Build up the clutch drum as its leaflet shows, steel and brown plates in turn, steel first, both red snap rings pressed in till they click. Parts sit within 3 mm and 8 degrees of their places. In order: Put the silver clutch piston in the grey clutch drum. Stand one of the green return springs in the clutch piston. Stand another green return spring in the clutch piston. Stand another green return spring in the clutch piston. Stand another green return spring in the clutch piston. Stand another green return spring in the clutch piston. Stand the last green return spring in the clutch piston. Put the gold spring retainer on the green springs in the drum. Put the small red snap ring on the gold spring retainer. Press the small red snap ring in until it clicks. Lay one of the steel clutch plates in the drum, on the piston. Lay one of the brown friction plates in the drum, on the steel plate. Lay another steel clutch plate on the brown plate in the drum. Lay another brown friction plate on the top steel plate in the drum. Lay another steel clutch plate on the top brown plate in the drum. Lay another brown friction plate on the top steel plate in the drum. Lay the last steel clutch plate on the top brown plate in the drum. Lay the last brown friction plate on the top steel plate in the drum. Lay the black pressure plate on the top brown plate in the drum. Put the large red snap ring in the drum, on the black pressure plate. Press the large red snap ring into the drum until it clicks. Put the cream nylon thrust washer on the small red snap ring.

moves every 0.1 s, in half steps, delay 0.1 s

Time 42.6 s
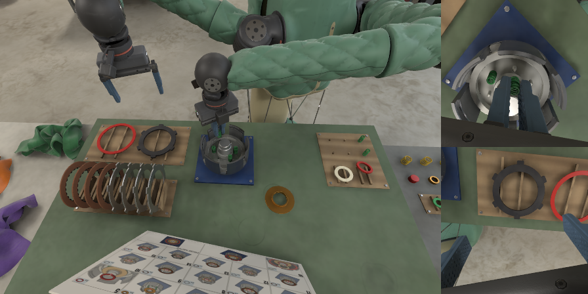C555 R438603367500600500403500476110e407557489 L493634355500600500590500543011e619563359

L500540503
L502534501
L500524503
hold
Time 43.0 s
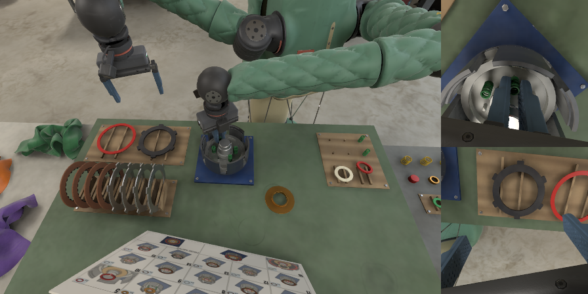C555 R438603367500600500403500476110e407557489 L493642355500600500590500543011e618568358

L500502503500500500512
hold
hold
hold
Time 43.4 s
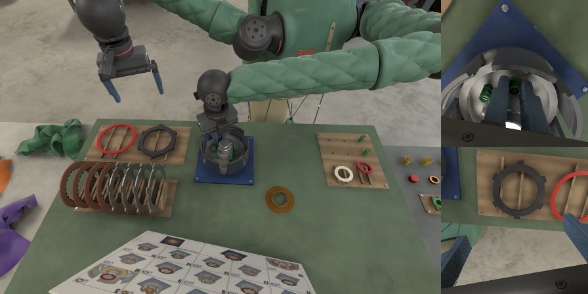C555 R438603367500600500403500476110e407557489 L493643356500600500590500543023e618568358

L503492502
L503476502
L505454503
L517430504499502502500e509470509
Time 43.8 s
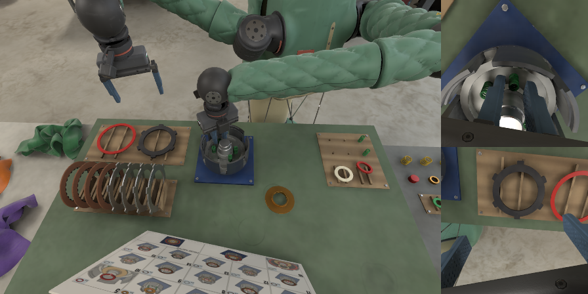C555 R438603367500600500403500476110e407557489 L493641356500600500590500543023e618568358

L537414504500504500500
L568420504500508500500
L593442507500512500507
L610466506500516500500
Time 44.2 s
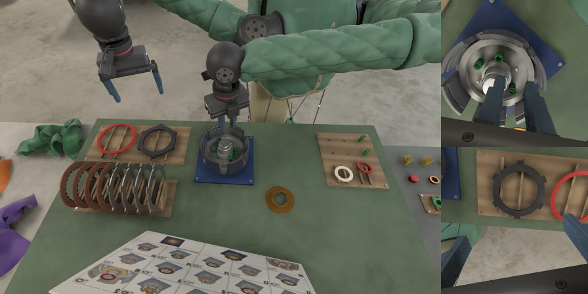C555 R438603367500600500403500476110e407557489 L502626356500600500592500540023e626560359

L616480508500520500500
L616492508501522498500e602508498
L617496506501524498500e604510502
L618502509501524498500e607516504
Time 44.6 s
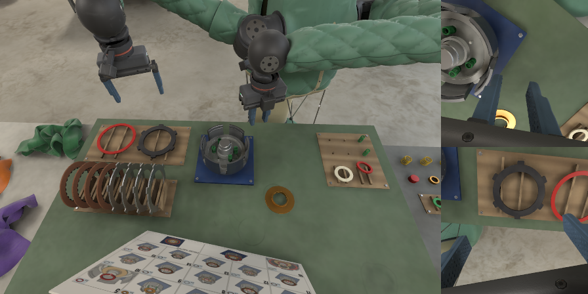C555 R439603367500600500403500476110e407557489 L526623357500600500597500526030e649559359

L616508508500524500500e606524506
L616512508500522500500e604528509
L616514508501522498500e603530513
L616516508501524498500e602532518
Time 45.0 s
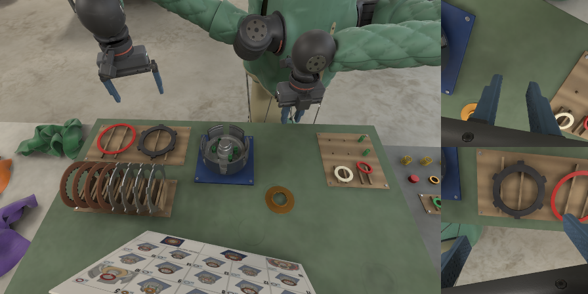C555 R439603367500600500403500476110e407557489 L549625358499600500600501510030e673562361

L612518507501524498500e602534522
L614522509500524500500e603536528
L616524508500524500500e604540533
L615526507501524498500e601540537
